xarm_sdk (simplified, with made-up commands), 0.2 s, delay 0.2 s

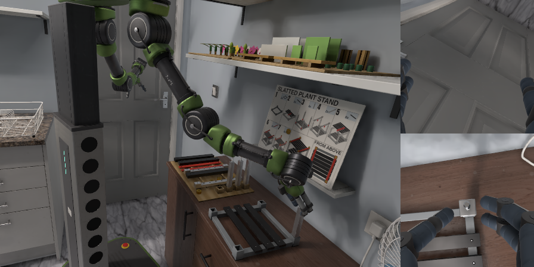R 375 -767 966, 47 -22 -85, -40 -92 2, 32, tips 0 -25 145, 12 24 147, -12 24 146. L 532 684 1111, 33 34 -88, -94 6 -33, 126, tips 0 75 145, 12 -74 147, -12 -74 147. Base. Camera -440 -1066 1471, 66 68 -32, 73 -67 8
right.set_servo_cartesian([375.0, -767.1, 965.9, 178.4, -31.4, -22.5])
right.set_gripper_position(215)
right.move_thumb(0.0, -25.0, 145.2)
right.move_index(11.5, 23.9, 146.7)
right.move_middle(-11.5, 23.9, 146.4)
left.set_servo_cartesian([531.6, 684.3, 1111.4, -159.2, 20.2, -86.4])
left.set_gripper_position(850)
left.move_thumb(0.0, 75.2, 145.4)
left.move_index(11.5, -74.1, 146.5)
left.move_middle(-11.5, -74.1, 146.5)
base.move(0.0, 0.0, 0.0)

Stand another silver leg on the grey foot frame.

right.set_servo_cartesian([349.4, -721.5, 986.0, 177.9, -32.4, -21.7])
right.set_gripper_position(216)
right.move_thumb(0.0, -25.2, 145.1)
right.move_index(11.5, 23.6, 146.6)
right.move_middle(-11.5, 23.5, 146.3)
left.set_servo_cartesian([531.4, 684.4, 1111.3, -159.2, 20.2, -86.4])
base.move(-0.1, 0.0, 0.0)
